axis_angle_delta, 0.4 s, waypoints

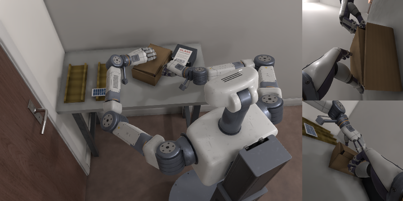R 578 -23 862, 48 26 -84, 77 34 55, 0, tips 16 44 124, 24 52 126, 6 50 125, -10 42 58, -22 41 53. L 712 36 880, 53 -49 -69, 39 87 -31, 96, tips 15 17 120, 22 -107 124, 4 -106 125, -13 -107 122, -28 -103 103. Base. Camera -284 435 2049, 52 -22 -83, -44 -90 -4

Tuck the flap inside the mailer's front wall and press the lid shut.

right position: -0.7 -0.3 -3.1; rotation: -0.55 0.84 -0.05 8.8; thumb: 0.0 0.2 -0.1; index: 0.0 -0.2 -0.1; middle: 0.0 -0.1 0.0; ring: 0.0 -0.1 0.2; little: 0.1 0.0 0.2
left position: 0.3 0.1 -0.7; rotation: 0.58 -0.81 0.12 4.8; gripper: 9.5; thumb: 0.0 -0.1 0.0; index: 0.0 0.5 0.2; middle: 0.0 0.0 0.0; little: 0.0 -0.1 0.0
base: 0.0 0.0 0.0
